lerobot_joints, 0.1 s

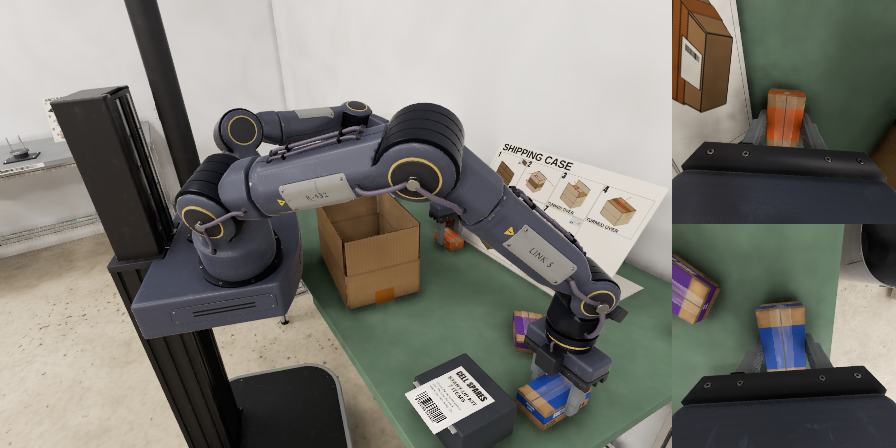R joints 26 64 1 62 -25 47 -26, 561 -420 33, 0 0 -100, 27 -96 0, 55. L joints 19 89 52 60 -85 71 -38, 604 110 23, -1 0 -100, -98 -19 0, 44. Torso joints 586. Base. Camera 184 -799 621, 9 87 -48, 98 -15 -9
{"right_j1.pos": 26.5, "right_j2.pos": 64.1, "right_j3.pos": 0.5, "right_j4.pos": 62.3, "right_j5.pos": -25.5, "right_j6.pos": 47.2, "right_j7.pos": -25.6, "right_grip.pos": 50, "left_j1.pos": 18.8, "left_j2.pos": 88.7, "left_j3.pos": 52.4, "left_j4.pos": 59.5, "left_j5.pos": -84.8, "left_j6.pos": 71.5, "left_j7.pos": -37.7, "left_grip.pos": 40, "t1.pos": 586.1, "forward.pos": 0.0, "left.pos": 0.0, "turn_left.pos": 0.0}

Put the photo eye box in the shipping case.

{"right_j1.pos": 26.1, "right_j2.pos": 62.2, "right_j3.pos": 0.6, "right_j4.pos": 63.5, "right_j5.pos": -25.3, "right_j6.pos": 47.9, "right_j7.pos": -25.5, "right_grip.pos": 42, "left_j1.pos": 18.8, "left_j2.pos": 87.3, "left_j3.pos": 52.7, "left_j4.pos": 60.7, "left_j5.pos": -84.1, "left_j6.pos": 72.2, "left_j7.pos": -37.2, "left_grip.pos": 32, "t1.pos": 586.4, "forward.pos": 0.1, "left.pos": 0.0, "turn_left.pos": 0.0}
